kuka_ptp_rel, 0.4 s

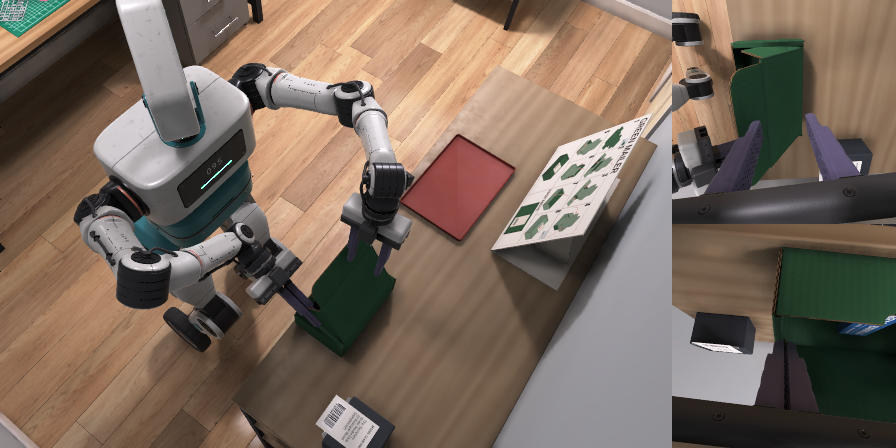R joints 124 15 -132 131 -142 77 136, 512 -85 97, 87 0 -50, 2 100 4, 2. L joints 112 9 -81 52 -74 104 -34, 546 38 253, 3 -17 -99, 99 14 1, 54. Torso joints 296. Base. Camera 795 -418 1348, -28 39 -88, 79 62 2

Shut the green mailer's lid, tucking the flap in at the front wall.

R: PTP_REL {A1 -0.07, A2 0.10, A3 -0.09, A4 -0.12, A5 -0.12, A6 -0.18, A7 -0.06}
R: GRIP(0.0)
L: PTP_REL {A1 -4.71, A2 5.04, A3 -0.18, A4 14.82, A5 -0.12, A6 -4.60, A7 4.96}
